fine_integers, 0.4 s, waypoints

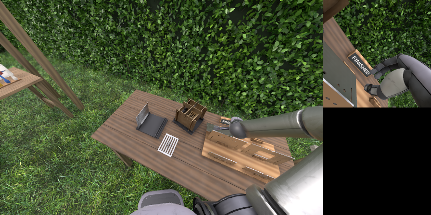R 412 -439 961, 4 -30 -95, 81 -55 21, 21, tips 12 23 104, 20 56 105, 5 56 105, -9 34 55. Base. Camera 128 -10 1497, 66 -6 -75, -9 -100 0
41183,-43911,96096,25314,13020,-1539,2078,1248,2253,10444,2001,5603,10544,528,5579,10507,-874,3405,5538,0,0,0

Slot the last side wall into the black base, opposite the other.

42558,-32839,97197,23068,9531,-1983,2051,1241,2234,10446,1958,5593,10502,525,5589,10485,-875,3382,5473,-17,3,0
